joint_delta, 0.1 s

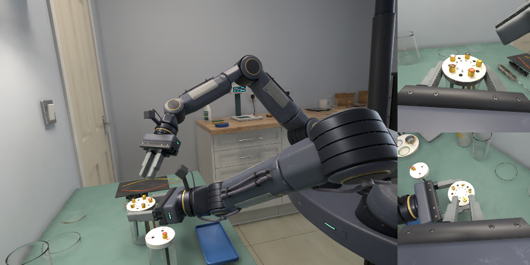R joints -11 41 -7 74 29 38 113, 668 -62 165, 47 55 -69, 76 -64 0, 20. L joints 11 66 35 91 -5 -40 130, 696 -21 87, 89 -42 -16, -42 -91 0, 74. Torso joints 480. Camera 641 574 391, -19 -96 -19, -97 21 -8

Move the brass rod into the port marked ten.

R512446497539497520490500 L499501497500504503498490
